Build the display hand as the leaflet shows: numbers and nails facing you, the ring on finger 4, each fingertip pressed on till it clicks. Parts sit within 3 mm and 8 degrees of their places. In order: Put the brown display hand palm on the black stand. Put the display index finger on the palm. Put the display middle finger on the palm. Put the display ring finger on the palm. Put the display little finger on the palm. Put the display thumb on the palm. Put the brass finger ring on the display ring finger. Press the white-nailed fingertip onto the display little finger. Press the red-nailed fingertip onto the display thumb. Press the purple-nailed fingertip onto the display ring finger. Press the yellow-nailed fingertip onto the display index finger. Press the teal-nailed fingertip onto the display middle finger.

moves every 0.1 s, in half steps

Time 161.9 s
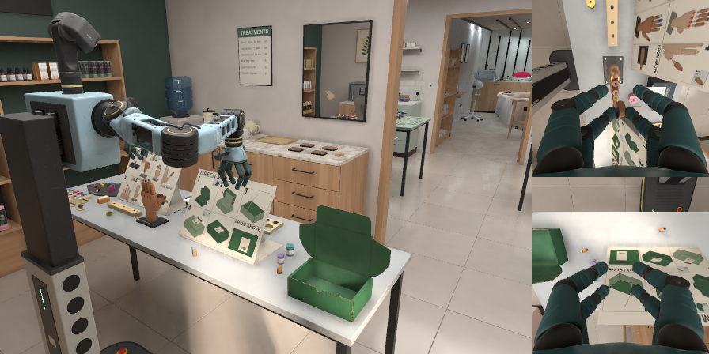C518 R470604549500600500419500559031t519476631i519524631m481524631r481476631e442554478 L356602648508599508559489580032t519524631i519476631m481488633r481514634e276558657

hold
hold
hold
hold
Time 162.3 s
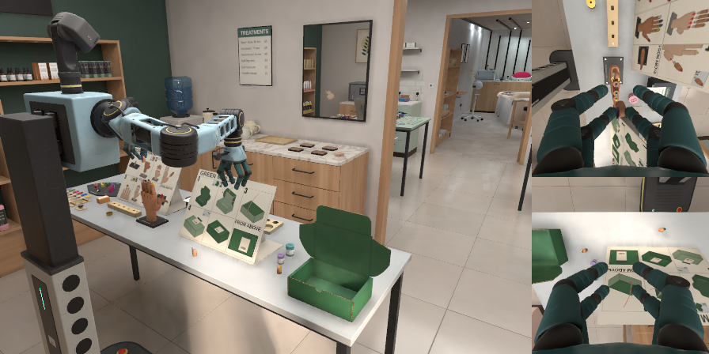C518 R470603549500600500419500559031t519476631i519524631m481524631r481476631e442554478 L355602648508599508559489580032t519524631i519476631m481488633r481514634e276558657

L491520496503496501500
L481540493504492500500
L479554492506490499500
L481556493504492500500
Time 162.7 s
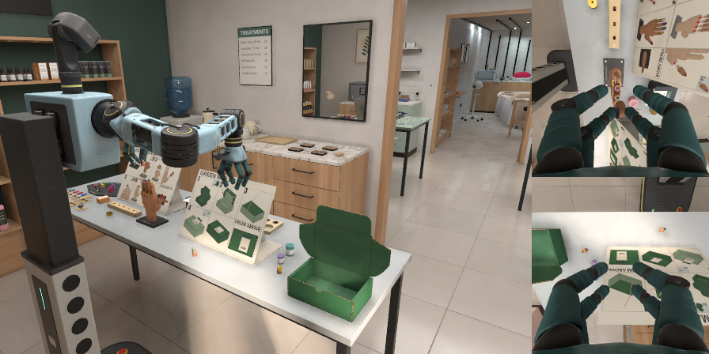C518 R470603549500600500419500559031t519476631i519524631m481524631r481476631e442554478 L353607647508599510556487582032t519524631i519476631m481488633r481514634e274559656

L488548496503494501500
L493540497
L496526498
L497516499
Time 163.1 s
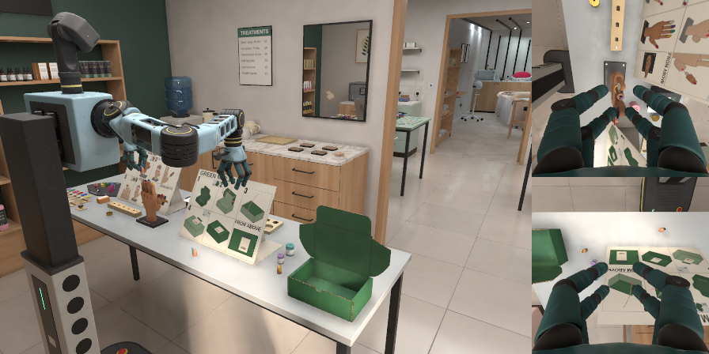C518 R470603549500600500419500559031t519476631i519524631m481524631r481476631e442554478 L352615647507599511554487583032t519524631i519476631m481488633r481514634e273562655

L497508499
L497506499
hold
hold
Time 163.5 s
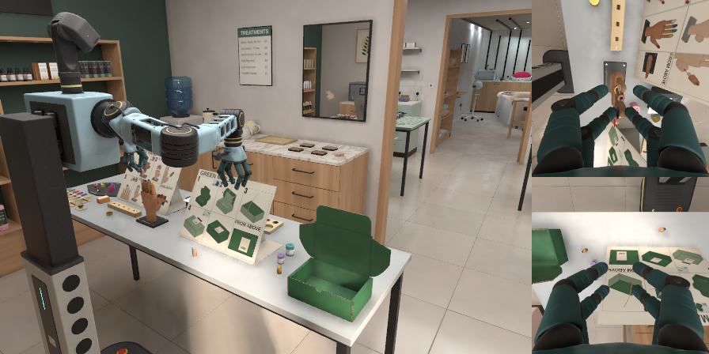C518 R470603549500600500419500559031t519476631i519524631m481524631r481476631e442554478 L352616647507599511554487583032t519524631i519476631m481488633r481514634e273562654

hold
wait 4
L504504500502502499500
L510510501
L512512500
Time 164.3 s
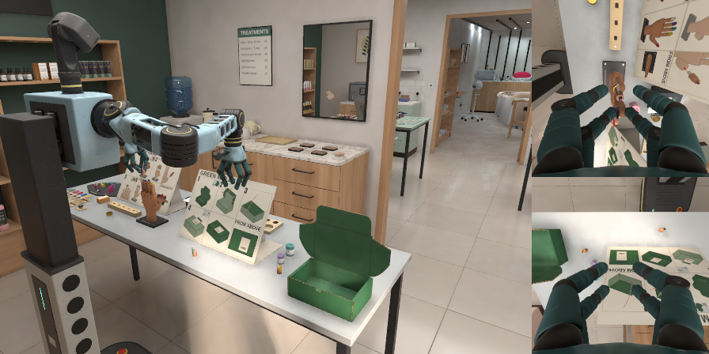C518 R470603549500600500419500559031t519476631i519524631m481524631r481476631e442554478 L353617647507599512554486583032t519524631i519476631m481488633r481514634e274563655

L510510501
L504506500501502497500
L502504499
hold
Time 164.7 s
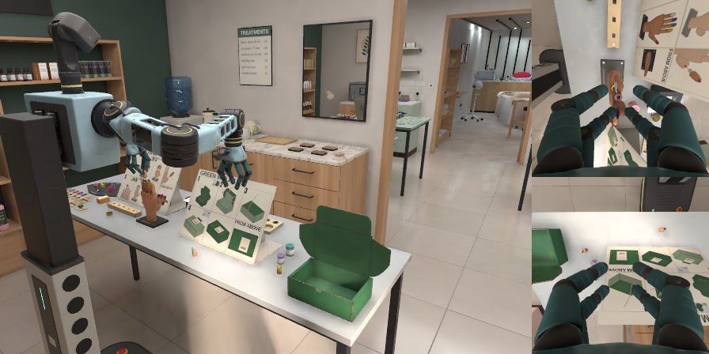C518 R470603549500600500419500559031t519476631i519524631m481524631r481476631e442554478 L355618647508599512555485582032t519524631i519476631m481488633r481514634e275563655

hold
hold
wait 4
L498510501503498501500
L498520501
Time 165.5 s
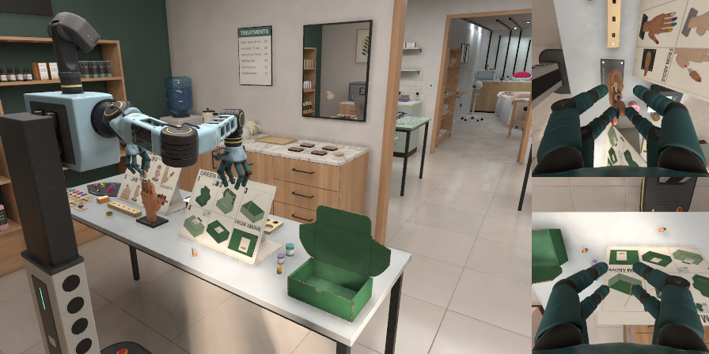C518 R470603549500600500419500559031t519476631i519524631m481524631r481476631e442554478 L355619647508599512555485582032t519524631i519476631m481488633r481514634e275564655

L498524501
L497520499502500499500
L497516499
L497512499
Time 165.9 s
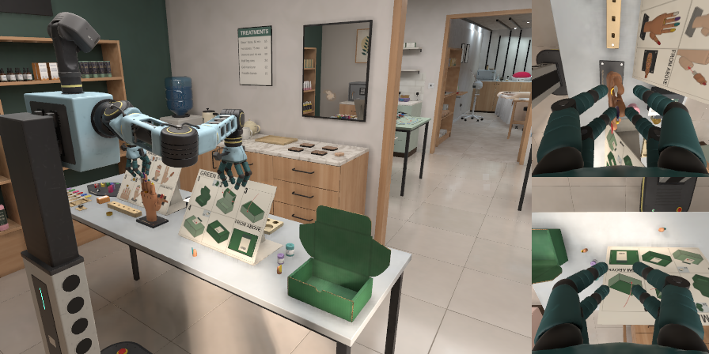C518 R470603549500600500419500559031t519476631i519524631m481524631r481476631e442554478 L355623647508599514554484582032t519524631i519476631m481488633r481514634e275565654

L497510499
L499508498
hold
L497506499
